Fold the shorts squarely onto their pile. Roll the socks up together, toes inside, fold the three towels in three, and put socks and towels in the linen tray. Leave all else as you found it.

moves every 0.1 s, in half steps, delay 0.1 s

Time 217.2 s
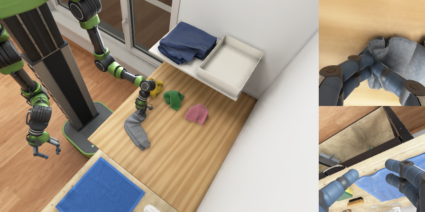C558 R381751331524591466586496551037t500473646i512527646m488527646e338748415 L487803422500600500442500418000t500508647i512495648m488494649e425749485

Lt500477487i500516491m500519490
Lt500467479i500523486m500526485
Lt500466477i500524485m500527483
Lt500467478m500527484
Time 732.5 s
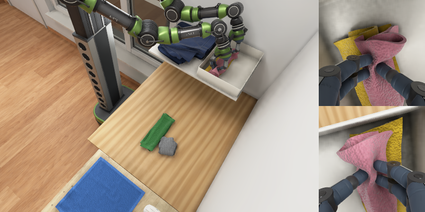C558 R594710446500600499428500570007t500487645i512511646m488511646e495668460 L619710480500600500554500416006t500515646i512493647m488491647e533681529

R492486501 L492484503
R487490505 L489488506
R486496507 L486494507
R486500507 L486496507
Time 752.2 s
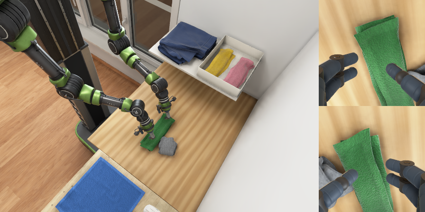C558 R498783374500600499429500570039t500471646i512528647m488528647e403703400 L523783409500600500554500416040t500529646i512472647m488472647e453707482

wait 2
R502498499 L501498502
hold
L500500500
hold
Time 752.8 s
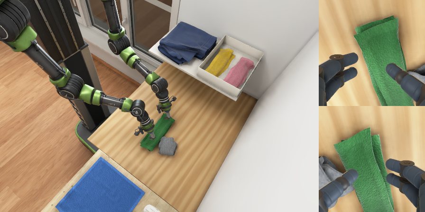C558 R498783373500600499429500570039t500471646i512528647m488528647e404703400 L523783409500600500554500416040t500529646i512472647m488472647e454707482

hold
L498498501
hold
R498502501 L498502501
R498508501 L498508501
R500518500 L499516498
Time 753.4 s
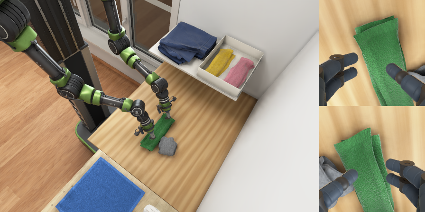C558 R498784373500600499429500570039t500471646i512528647m488528647e404703400 L524784409500600500554500416040t500529646i512472647m488472647e454707482

R500526500 L499526498
R502532499 L501532497
R502536499 L499536498
R501536497 L500534496
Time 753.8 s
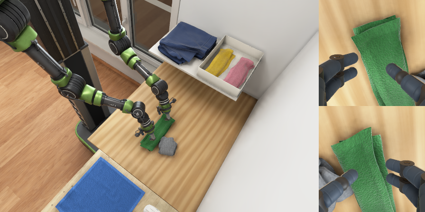C558 R499789373499600499429500570039t500471646i512528647m488528647e407702399 L524789408500600500554500416040t500529646i512472647m488472647e455706481

R501536497 L498536497
R499536498 L498536497
R500536500 L499536498
R500536500 L501536497
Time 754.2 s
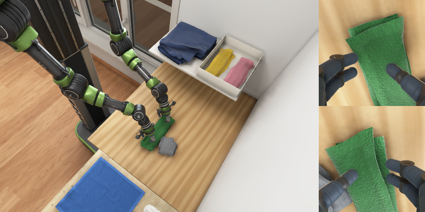C558 R499795373500600500429500570039t500471646i512528647m488528647e411700398 L524795408500600500554500416040t500529646i512472647m488472647e457706478

R500536500 L499536498
R498532501 L498534501
R498526501 L498526501
R498518501 L498518501
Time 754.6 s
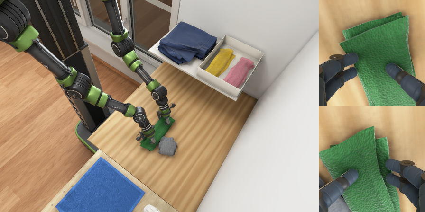C558 R499801373499600499429500570039t500471646i512528647m488528647e415698397 L524801407500600500554500416040t500529646i512472647m488472647e460705476

R498510501
hold
Rm500502501 Li500498500
hold
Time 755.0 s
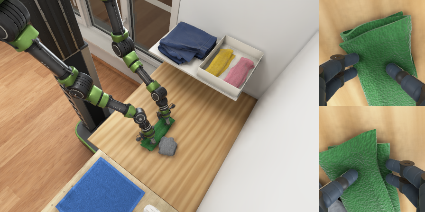C558 R500802373500600499429500570039t500472646i512528647m488527647e417697397 L524802407500600500554500416039t500529646i512473647m488472647e460705475

hold
Rt500499500m500501500 Li500497500
Rt500505500i500495500m500494500 Lt500495500i500504500m500505500
R497504502 L498502501
R497506502i500495500 Lt500495500m500505500
Rt500505500i500494500m500494500 Lt500495500i500504500m500505500
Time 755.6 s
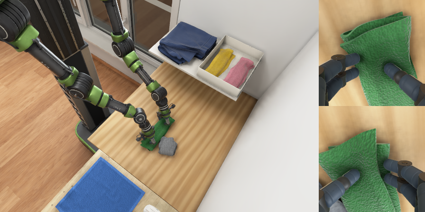C558 R500803373500600499429501570032t500475646i512524647m488523647e417697397 L524802407500600500554500416032t500525646i512476646m488476647e460705475

R496504500t500505500i500494500m500494500 Lt500495500i500504500m500505500
Rt500505500i500494500m500494500 Lt500495500i500504500m500505500
Rt500505500i500494500m500494500 Lt500494500i500504501m500506500
Rt500505500i500494500m500494500 Lt500494500i500504501m500506500
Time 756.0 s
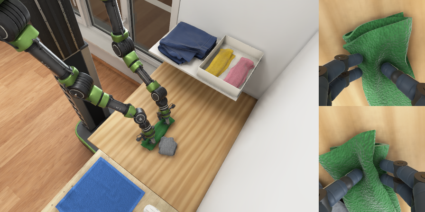C558 R500803373500600499429501570022t500479646i512518647m488518647e417697397 L524802407500600500554500416024t500521646i512480646m488481647e460705475

Rt500505500i500494500m500494500 Lt500494500i500505500m500506500
Rt500501500i500493500m500494500 Lt500494500i500506500m500506500
Ri500493499m500493499 Lt500494499i500506499m500507499
Ri500493499m500493499 Lt500493499i500506500m500507499
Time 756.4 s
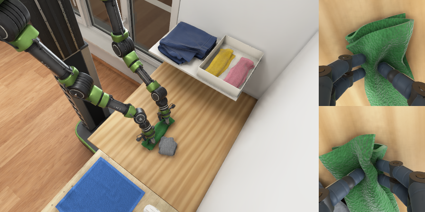C558 R500803373500600499429501570016t500480646i512513648m488513647e417697397 L524802407500600500554500416014t500516646i512485647m488486647e460705475

Ri500492499m500493499 Lt500493499i500506500m500507499
Rm500494499 Lt500498499m500507499
Ri500493499m500493499 Li500506499m500508499
Ri500492499 Li500507499m500508499
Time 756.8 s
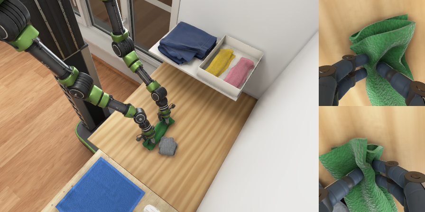C558 R500803373500600499429501570012t500479646i512508648m488509647e417697397 L524802407500600500554500416010t500516646i512489647m488489648e460705475

Ri500492499m500498499 L500502500i500507499m500509498
Rt500503499i500496498m500497499 Lt500498499m500503498
Rt500507498i500494497m500494498 Li500507499
Rt500511496i500491495m500491496 Li500507499
Rt500512496i500490495m500490496 Lt500494498i500504498m500507498
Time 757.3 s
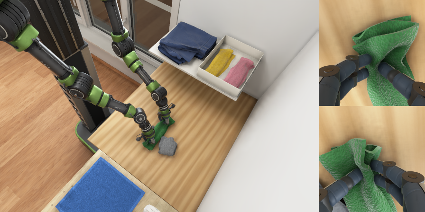C558 R500803373500600499429501570010t500480645i512506648m488508647e417697397 L524802408500600500554500416010t500517646i512492648m488490648e460705475

Lt500491497i500506497m500510497
Lt500487495i500508495m500512495
hold
Lm500511496
Li500508497m500510496
R496498500 L500496500
R496492500 L500490500
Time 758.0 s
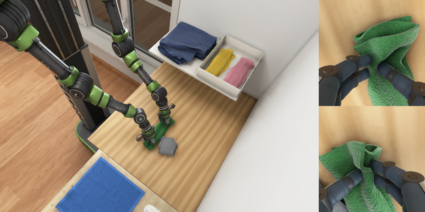C558 R500803373500600499429501570009t500480645i512505647m488507647e417697397 L524802407500600500554500416007t500516646i512492646m488492647e460705475

R495480498 L500480500
R495468498 L498468501
R495458498 L498458501
R497452499 L498454501
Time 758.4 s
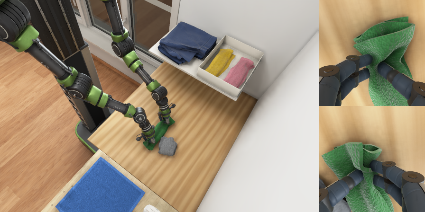C558 R500799372500600499429500570007t500481645i512505647m488506646e413699398 L524798407500600500554500416007t500516646i512493647m488492647e458706477

R497452499 L501452502
R499452498 L501452502
R499452498 L502452499
R499452498 L502452499
